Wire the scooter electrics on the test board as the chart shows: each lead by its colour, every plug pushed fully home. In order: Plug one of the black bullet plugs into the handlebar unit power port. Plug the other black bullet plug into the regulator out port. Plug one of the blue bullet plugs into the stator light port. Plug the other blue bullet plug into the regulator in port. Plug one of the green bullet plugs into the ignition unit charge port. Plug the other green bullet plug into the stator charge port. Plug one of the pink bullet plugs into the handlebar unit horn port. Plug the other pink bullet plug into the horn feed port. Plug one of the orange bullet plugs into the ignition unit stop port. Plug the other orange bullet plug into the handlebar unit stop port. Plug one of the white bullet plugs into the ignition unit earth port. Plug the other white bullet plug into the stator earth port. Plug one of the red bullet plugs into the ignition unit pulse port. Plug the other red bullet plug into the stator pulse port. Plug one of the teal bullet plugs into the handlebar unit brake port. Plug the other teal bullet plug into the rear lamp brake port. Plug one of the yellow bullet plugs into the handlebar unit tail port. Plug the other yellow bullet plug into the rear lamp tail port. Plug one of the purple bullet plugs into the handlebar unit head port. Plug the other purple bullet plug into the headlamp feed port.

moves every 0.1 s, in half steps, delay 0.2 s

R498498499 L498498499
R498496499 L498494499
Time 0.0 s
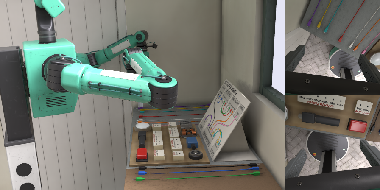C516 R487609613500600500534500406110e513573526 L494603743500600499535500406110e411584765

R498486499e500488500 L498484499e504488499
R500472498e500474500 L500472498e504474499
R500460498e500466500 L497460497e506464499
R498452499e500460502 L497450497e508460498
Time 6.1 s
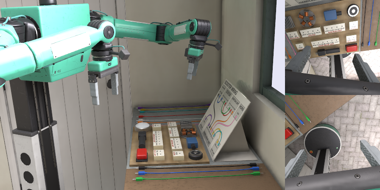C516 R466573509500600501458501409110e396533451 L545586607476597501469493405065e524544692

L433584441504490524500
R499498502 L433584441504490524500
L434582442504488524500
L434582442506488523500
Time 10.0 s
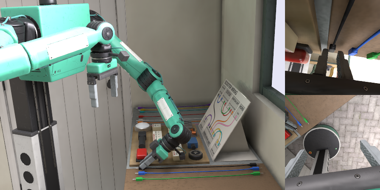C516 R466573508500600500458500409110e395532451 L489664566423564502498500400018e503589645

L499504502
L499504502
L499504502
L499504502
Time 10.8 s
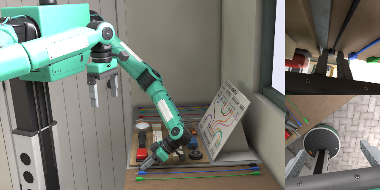C516 R466573508500600500458500409110e395532451 L489666566423564502498500400018e502590643

hold
hold
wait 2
L499500502500500500482
hold
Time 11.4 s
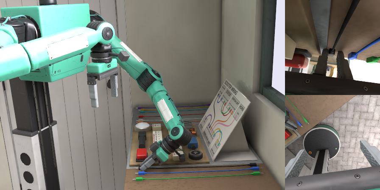C516 R466573508500600500458500409110e395532451 L489666566423564502498500400018e502590644

hold
hold
hold
L501492504
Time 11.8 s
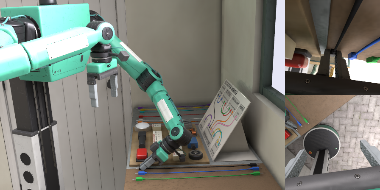C516 R466573508500600500458500409110e395532451 L489666565423564502498500400011e502590643

L503480503
L500458500
L491438496
L480414493
L468398489
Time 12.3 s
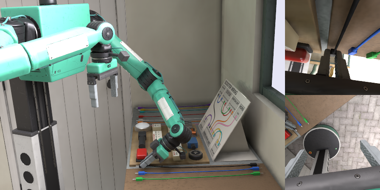C516 R466573508500600500458500409110e395532451 L489660565423564502498500400011e504588647

L460388487e526474520
L451382486498500500500e526472512
L449378484500500498500e524470504
L446380483501500496500
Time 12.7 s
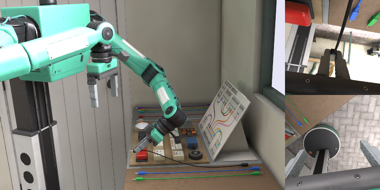C516 R466573508500600500458500409110e395533451 L483641563424565502498500400011e508585651

L451386488500500485500
L460400498498500476500
L480428519499500465500
L504462542499500457500
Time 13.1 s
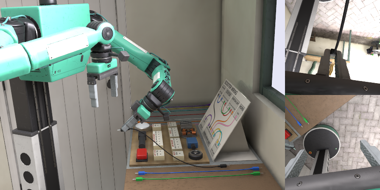C516 R466573508500600501458500409110e395533451 L471613559430571502498500400011e515575651

L532498568500500451500
L551526588499500449500
L562542598499500447500
L565546601499500447500e510470588
